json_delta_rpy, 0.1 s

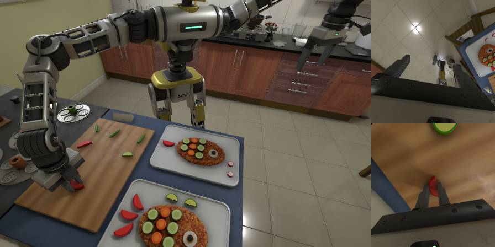R 400 -553 827, 0 0 -100, -67 74 0, 20. L 439 322 1122, 0 0 -100, 0 -100 0, 110. Base. Camera 776 -356 1357, -65 34 -68, 42 90 5

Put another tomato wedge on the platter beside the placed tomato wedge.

{"right": {"position": {"x": 0.0, "y": 0.0, "z": 5.0}, "grip": 0.17}}
